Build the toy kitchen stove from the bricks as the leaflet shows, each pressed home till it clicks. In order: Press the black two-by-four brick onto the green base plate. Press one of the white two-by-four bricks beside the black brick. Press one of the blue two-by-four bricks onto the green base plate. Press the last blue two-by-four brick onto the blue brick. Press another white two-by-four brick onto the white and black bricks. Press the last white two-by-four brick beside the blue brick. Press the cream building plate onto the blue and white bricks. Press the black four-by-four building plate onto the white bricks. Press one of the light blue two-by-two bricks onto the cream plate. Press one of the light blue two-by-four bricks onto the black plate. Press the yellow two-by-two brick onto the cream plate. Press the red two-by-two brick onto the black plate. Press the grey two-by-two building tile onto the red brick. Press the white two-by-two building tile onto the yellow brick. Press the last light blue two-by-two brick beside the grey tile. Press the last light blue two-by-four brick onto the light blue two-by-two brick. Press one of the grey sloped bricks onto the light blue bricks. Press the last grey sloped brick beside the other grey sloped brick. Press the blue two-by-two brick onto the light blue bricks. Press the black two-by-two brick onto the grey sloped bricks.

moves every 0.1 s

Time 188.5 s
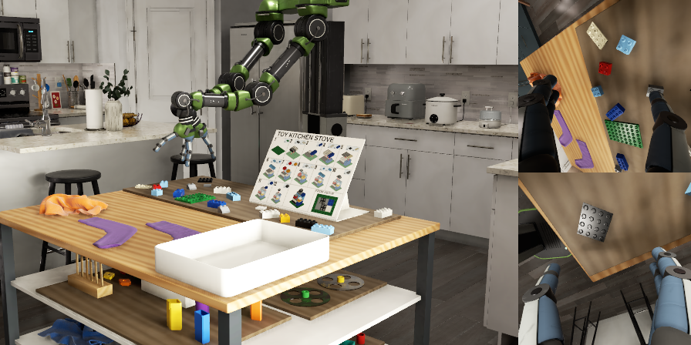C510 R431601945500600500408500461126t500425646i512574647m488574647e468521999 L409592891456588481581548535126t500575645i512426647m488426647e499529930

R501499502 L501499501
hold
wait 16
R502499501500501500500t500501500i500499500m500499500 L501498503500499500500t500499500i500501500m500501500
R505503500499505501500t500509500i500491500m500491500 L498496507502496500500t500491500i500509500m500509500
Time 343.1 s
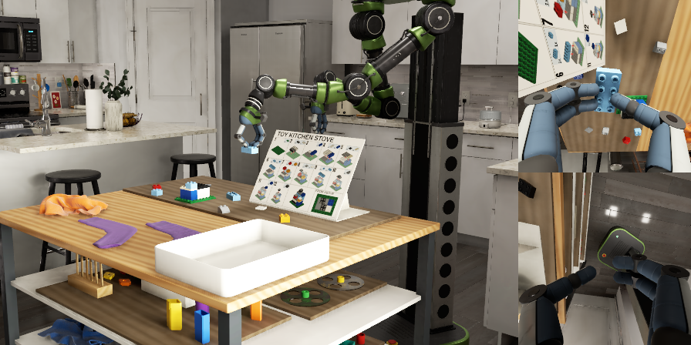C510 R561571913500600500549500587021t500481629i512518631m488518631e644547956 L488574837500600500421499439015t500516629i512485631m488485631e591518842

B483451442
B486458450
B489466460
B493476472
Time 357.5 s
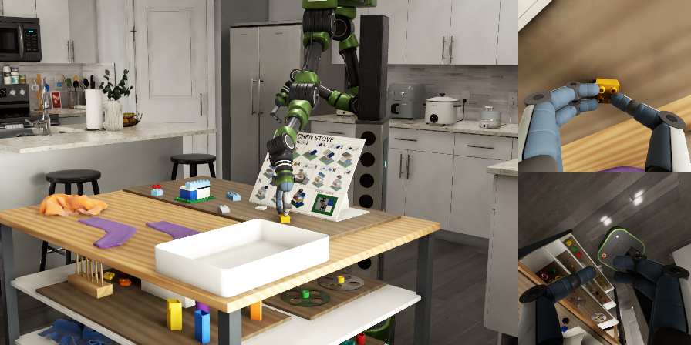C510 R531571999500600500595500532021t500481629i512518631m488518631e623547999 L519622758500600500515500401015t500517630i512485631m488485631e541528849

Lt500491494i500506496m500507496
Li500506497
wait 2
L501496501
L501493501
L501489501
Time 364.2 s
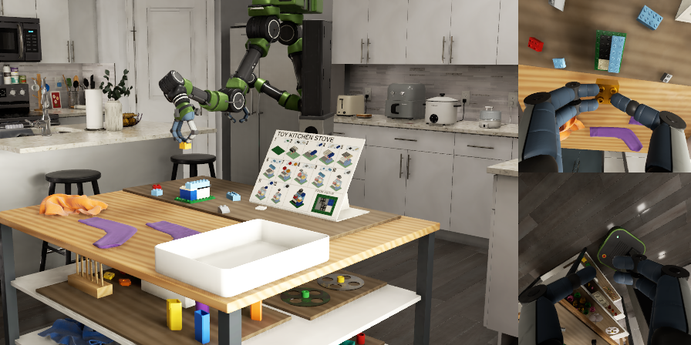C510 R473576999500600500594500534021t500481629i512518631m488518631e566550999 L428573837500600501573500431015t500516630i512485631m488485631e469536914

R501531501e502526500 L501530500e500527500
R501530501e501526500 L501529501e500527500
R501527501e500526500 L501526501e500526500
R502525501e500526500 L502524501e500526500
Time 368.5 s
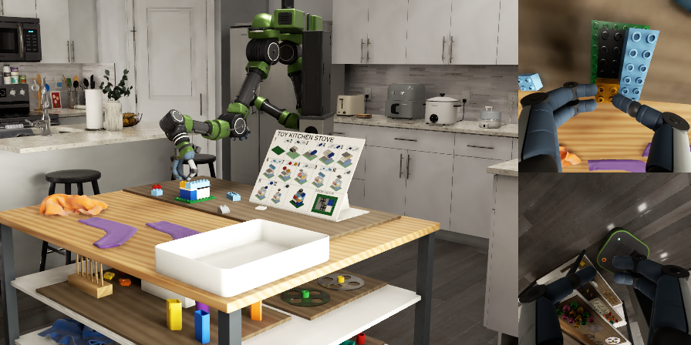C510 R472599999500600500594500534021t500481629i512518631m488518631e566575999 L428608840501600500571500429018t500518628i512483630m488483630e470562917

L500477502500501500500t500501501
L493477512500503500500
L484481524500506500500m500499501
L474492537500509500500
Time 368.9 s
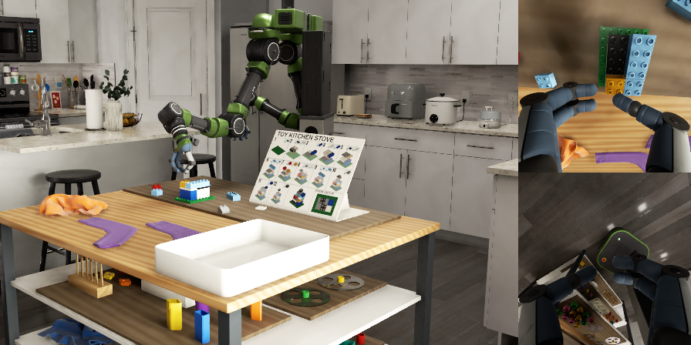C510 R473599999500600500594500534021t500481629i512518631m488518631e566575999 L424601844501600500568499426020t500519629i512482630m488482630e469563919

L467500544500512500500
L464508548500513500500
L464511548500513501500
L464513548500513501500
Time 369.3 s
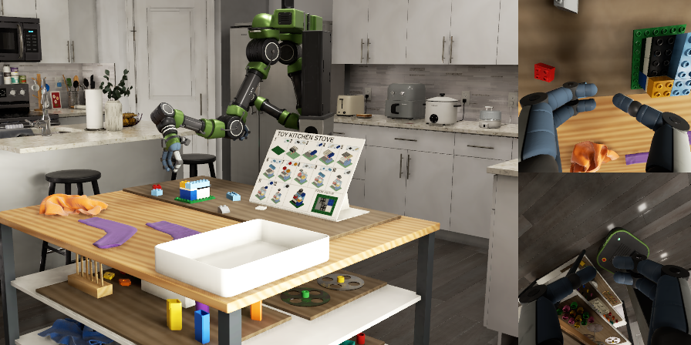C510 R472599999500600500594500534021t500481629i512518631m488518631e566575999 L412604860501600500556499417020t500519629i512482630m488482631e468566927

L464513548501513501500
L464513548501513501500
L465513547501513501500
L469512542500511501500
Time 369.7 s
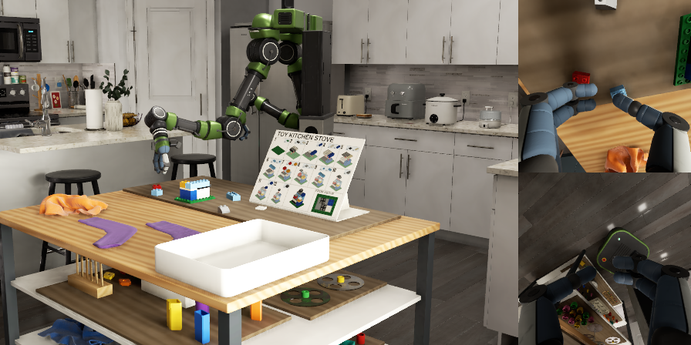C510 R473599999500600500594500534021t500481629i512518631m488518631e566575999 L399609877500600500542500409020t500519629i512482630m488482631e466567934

L474509535500509501500
L483505524500506500500
L490503515500504500500
hold
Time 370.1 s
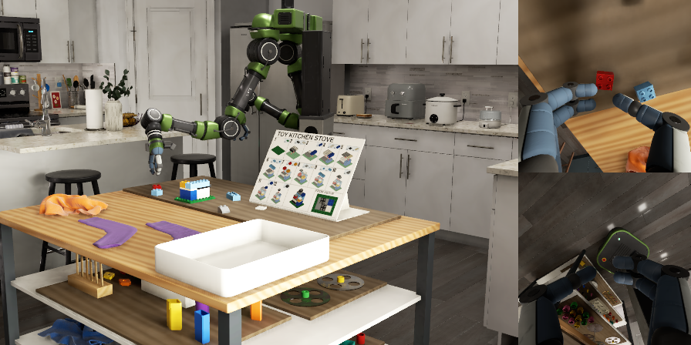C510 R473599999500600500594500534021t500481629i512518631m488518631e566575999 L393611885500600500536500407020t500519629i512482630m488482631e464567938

hold
L501499501
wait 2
L501509501
L501518501
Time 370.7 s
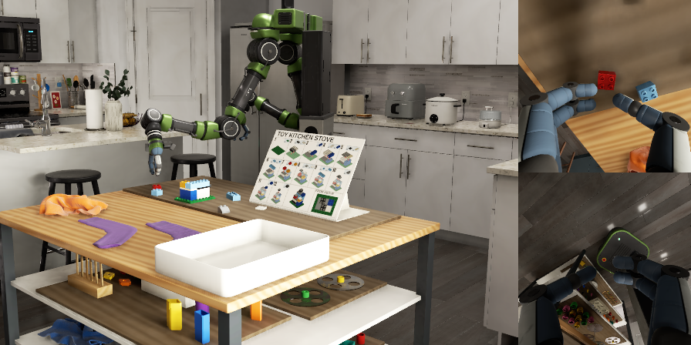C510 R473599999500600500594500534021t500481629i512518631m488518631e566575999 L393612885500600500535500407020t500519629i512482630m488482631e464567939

L501524501
L501523501
L501518500500500501500
L501513500
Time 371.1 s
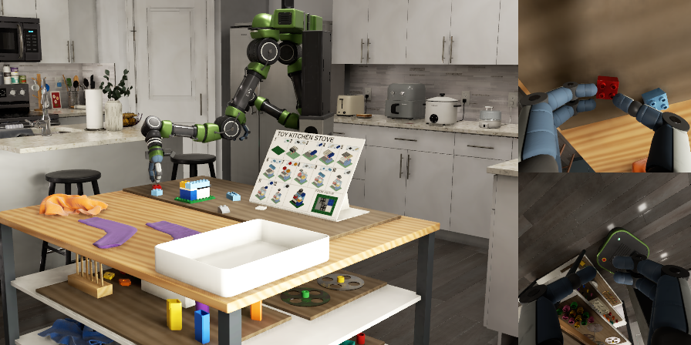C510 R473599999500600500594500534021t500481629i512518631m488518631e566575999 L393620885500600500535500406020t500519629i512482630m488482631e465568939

L501507500
L501503501
hold
hold
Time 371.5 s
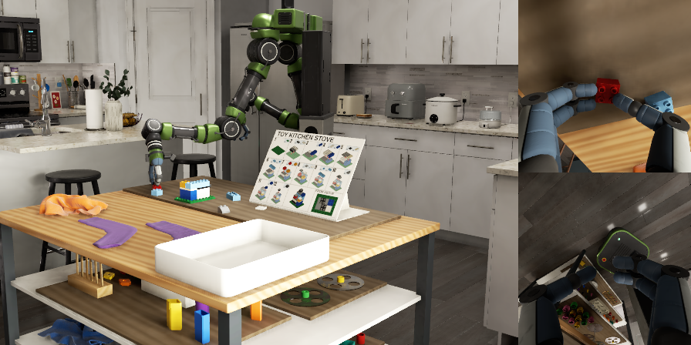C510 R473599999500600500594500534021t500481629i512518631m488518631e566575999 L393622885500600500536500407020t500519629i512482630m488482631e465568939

Lt500496501i500504501m500504500
Lm500505500
Lt500495500i500505500m500505500
Lt500494500i500505500m500505500
Lt500497498i500502499m500502499
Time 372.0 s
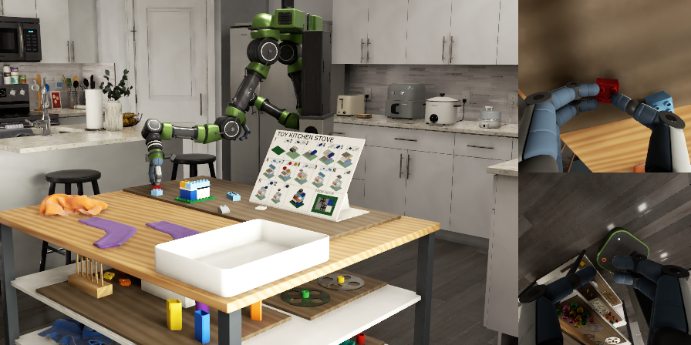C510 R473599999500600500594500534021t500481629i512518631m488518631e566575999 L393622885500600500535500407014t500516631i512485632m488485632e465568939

Lt500494496i500504497m500504497
Lt500491493i500507495m500507495
hold
Lt500490494
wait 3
L501496500
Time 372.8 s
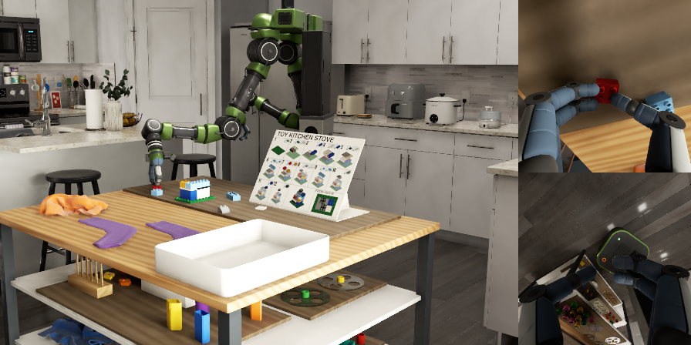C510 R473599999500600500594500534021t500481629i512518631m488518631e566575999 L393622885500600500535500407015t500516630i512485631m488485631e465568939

L502493500
L502489500
L502485501
L501479501
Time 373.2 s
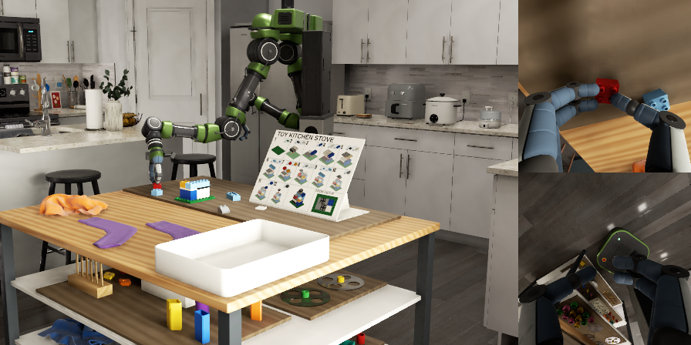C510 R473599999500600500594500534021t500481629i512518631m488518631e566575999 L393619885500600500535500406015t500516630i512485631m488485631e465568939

L503473500
L512471493500497500500
L523473484500494500500
L536479475500490500500
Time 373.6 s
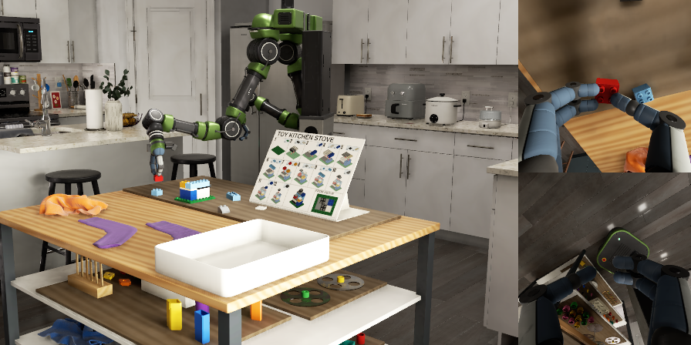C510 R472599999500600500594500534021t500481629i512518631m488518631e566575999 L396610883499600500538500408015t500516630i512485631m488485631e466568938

L545483469500488500500
L550486466500487499500
L551486465500487499500
L551487466500487499500
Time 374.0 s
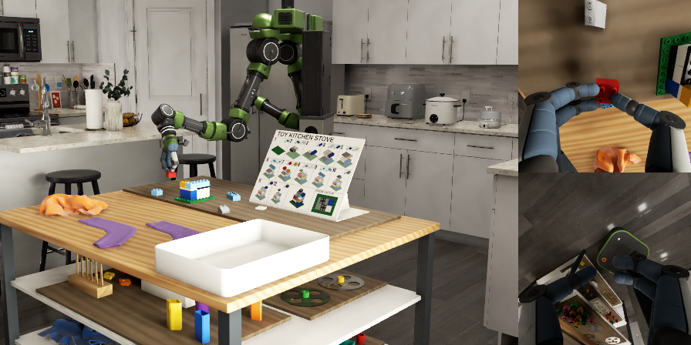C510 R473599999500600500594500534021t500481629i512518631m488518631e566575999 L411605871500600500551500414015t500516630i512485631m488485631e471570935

R501500501 L551488466500486500500
L551489465500486500500
L550490465500487500500
L545494469500488499500
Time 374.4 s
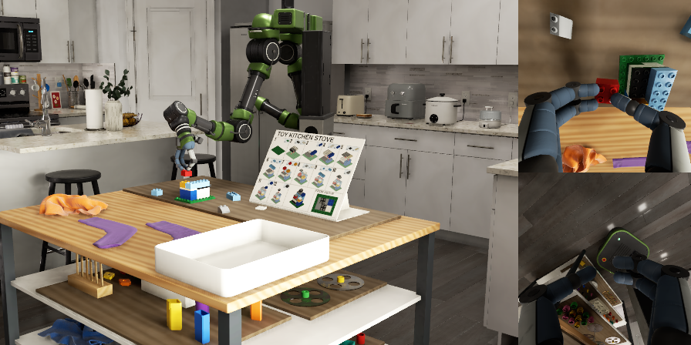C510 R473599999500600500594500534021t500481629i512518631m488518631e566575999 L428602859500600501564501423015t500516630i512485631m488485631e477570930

L537497475499490499500
L525500483499493500500
L515501490
L508501496500498500500
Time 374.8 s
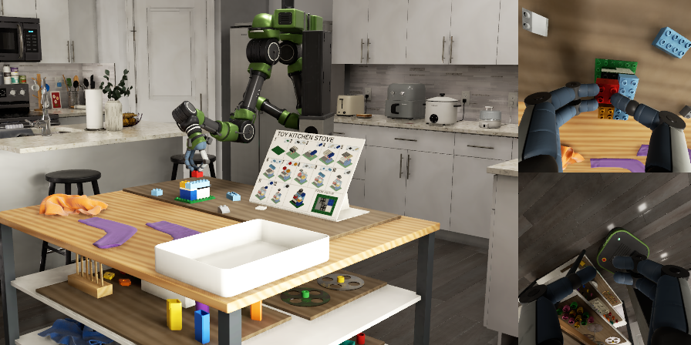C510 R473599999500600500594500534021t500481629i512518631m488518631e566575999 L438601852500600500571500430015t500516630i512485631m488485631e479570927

hold
L502499500
hold
hold
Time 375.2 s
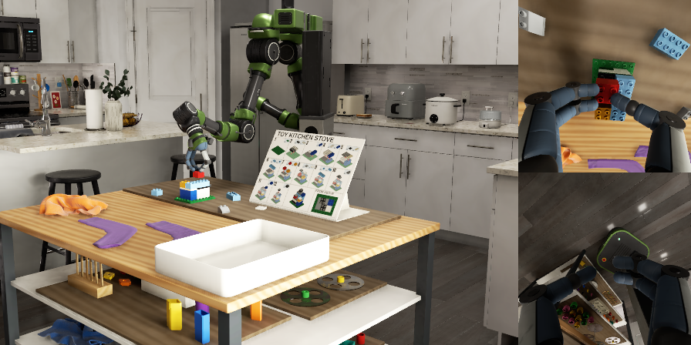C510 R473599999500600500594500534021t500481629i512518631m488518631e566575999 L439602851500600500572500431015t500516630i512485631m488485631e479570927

L499502501498500499500
L498505502498500498500
L498510502498500498500
L501513500
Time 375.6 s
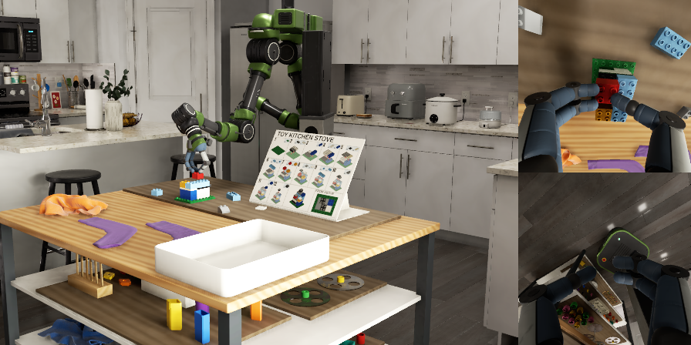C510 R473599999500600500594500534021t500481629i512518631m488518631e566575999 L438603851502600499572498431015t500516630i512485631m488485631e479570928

L502513499
L502512499
L502508501
L502506501
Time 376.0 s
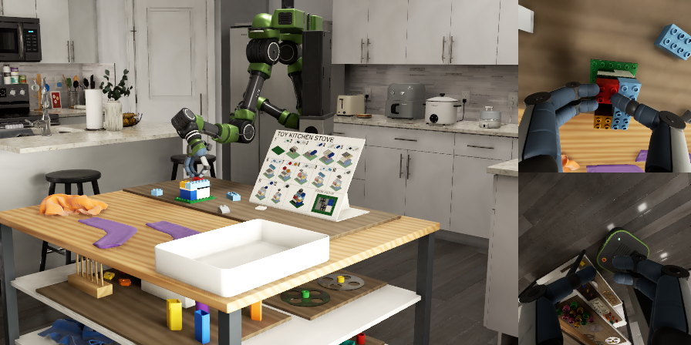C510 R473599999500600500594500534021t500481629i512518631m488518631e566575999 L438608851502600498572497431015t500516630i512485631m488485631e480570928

L502505501
L501506501
L501508502
L502510502
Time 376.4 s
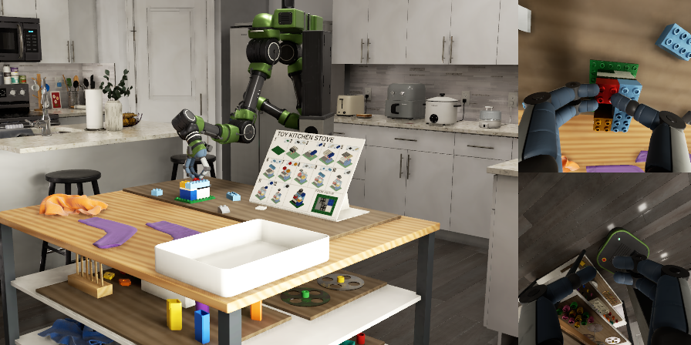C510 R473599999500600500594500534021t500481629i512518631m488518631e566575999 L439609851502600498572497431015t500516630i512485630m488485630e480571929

L502511502
L502510502
hold
hold
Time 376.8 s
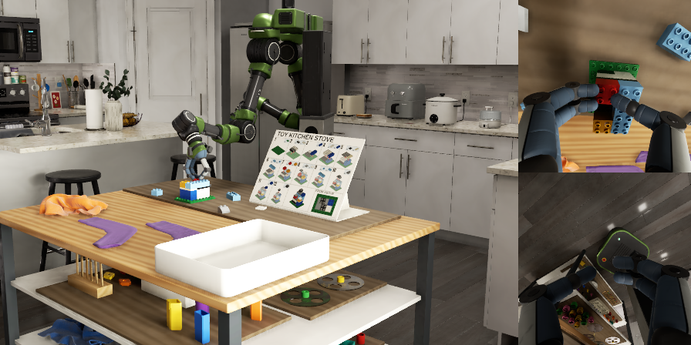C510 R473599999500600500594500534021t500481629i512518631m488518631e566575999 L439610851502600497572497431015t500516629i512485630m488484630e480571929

hold
L501505502t500495498i500504499m500504499
L501502501t500500501i500501500m500501500
L500499501t500502500i500499500m500499500
L500497501i500498500m500498500
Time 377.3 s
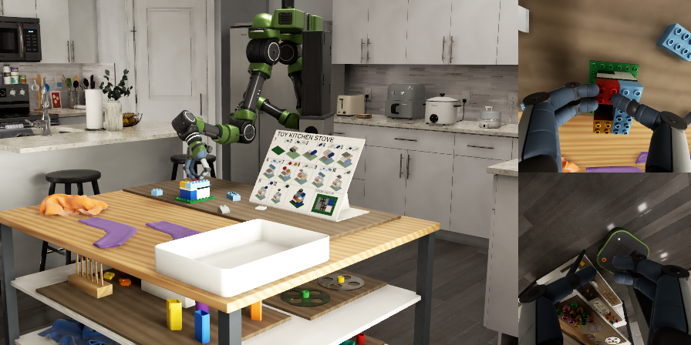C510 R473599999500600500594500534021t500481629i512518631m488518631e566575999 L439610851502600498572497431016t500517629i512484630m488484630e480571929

L500494500t500502500
L501490500m500498500
L502483501i500499500
L502478503500501501500t500504500i500495500m500495500
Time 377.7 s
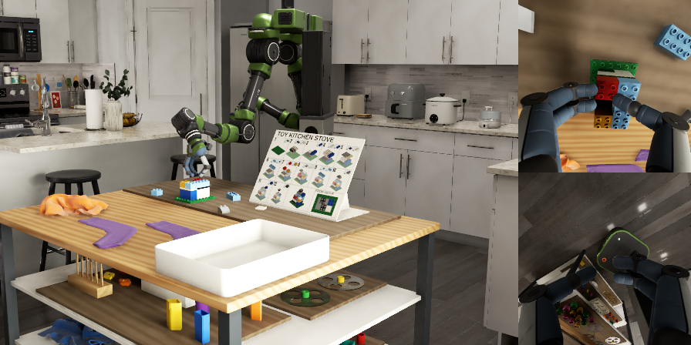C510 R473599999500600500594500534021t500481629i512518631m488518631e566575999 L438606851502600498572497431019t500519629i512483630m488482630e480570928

L503477515500505501500t500507500i500492500m500493500
L504483530500511500500t500507501i500493501
L506494546501517500500
L506503555501521500500
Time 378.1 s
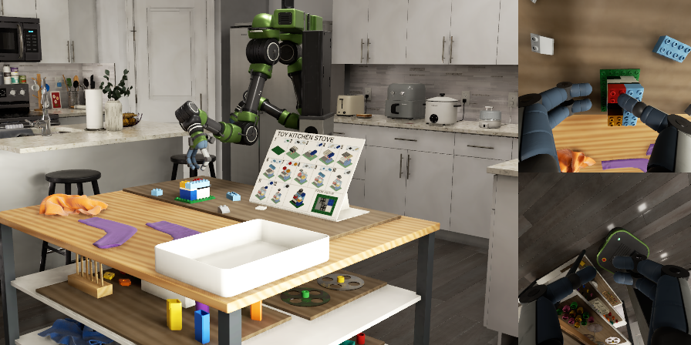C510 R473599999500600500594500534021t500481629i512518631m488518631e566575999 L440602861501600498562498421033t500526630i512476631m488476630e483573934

L507512559501523500500t500501500
L507516559501523500500
L506519559501524500500
L506519559501524501500
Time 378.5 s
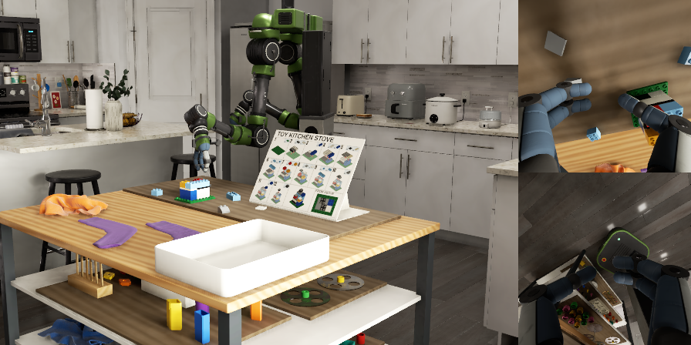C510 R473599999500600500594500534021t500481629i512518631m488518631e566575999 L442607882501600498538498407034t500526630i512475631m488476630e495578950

L505520559501524501500
L506519558501523501500
L505517551501521500500
L504514542501517500500
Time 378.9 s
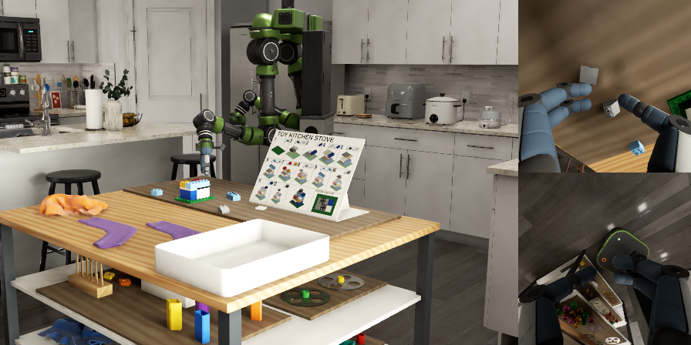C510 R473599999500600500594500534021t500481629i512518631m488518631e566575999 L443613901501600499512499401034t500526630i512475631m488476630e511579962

L503510528501512500500
L502506517501507501500
L501503508
hold
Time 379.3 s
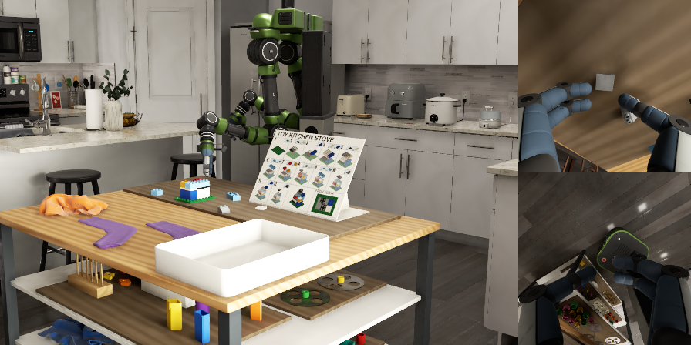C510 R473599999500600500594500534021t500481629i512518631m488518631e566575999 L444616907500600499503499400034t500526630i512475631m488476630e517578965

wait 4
L501500499
hold
hold
hold
L500510500
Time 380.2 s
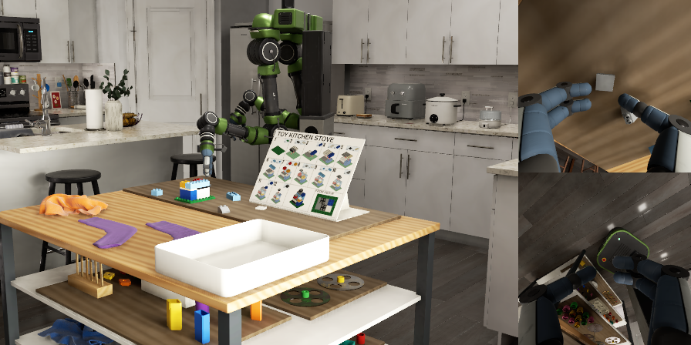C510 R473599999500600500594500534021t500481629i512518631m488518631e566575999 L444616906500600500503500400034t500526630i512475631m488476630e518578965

L501519501
L501525501501501499500
L501524501
L500519500500500500500
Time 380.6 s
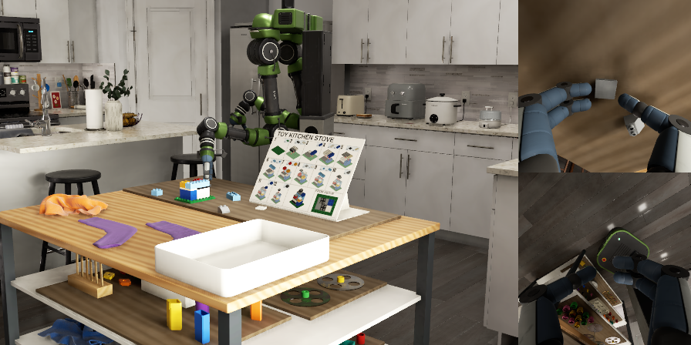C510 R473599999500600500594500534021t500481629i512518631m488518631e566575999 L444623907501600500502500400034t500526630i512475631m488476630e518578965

L500514500
L500508500
L501504500
hold
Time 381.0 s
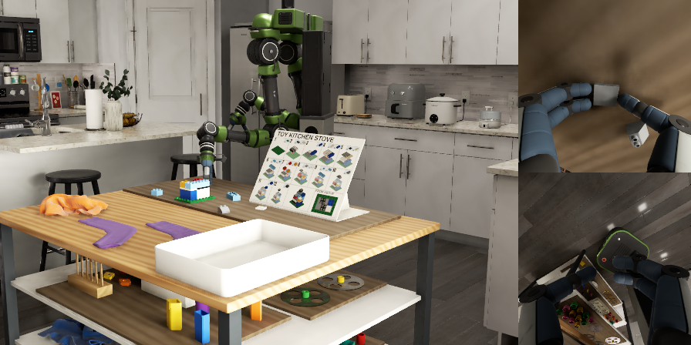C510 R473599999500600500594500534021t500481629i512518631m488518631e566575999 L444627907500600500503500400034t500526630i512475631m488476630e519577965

L501500500
hold
Lt500495500i500505500m500505500
hold
Lt500495500i500505500
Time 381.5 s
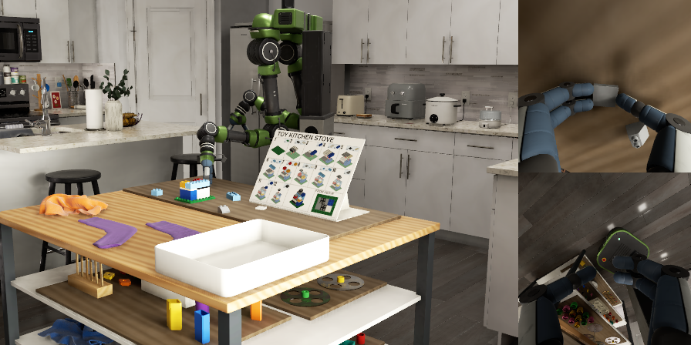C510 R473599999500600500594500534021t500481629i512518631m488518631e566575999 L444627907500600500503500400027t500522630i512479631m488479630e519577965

Lt500499500i500502500m500500501
Lt500498499i500502499m500501500
Lt500497498i500503498m500502499
hold
Lt500496499i500503499m500503499
Lt500497499
Lm500503499
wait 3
L501500500
hold
L501499500
hold
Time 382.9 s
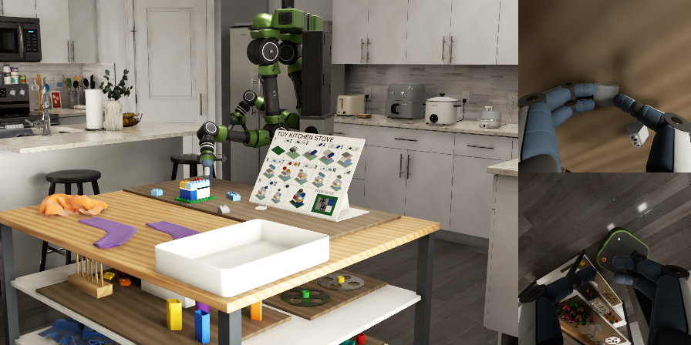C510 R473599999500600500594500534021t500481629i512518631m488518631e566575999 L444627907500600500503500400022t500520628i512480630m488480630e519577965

Lt500497499i500503499m500503499
L500499499
Lt500497499i500503499m500503499
hold
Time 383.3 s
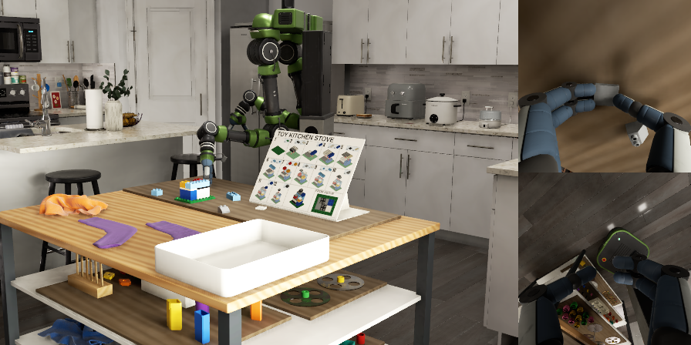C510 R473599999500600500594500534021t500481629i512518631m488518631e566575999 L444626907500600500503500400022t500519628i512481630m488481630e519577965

L501498500
hold
L501497500t500496499i500503499
L501496500
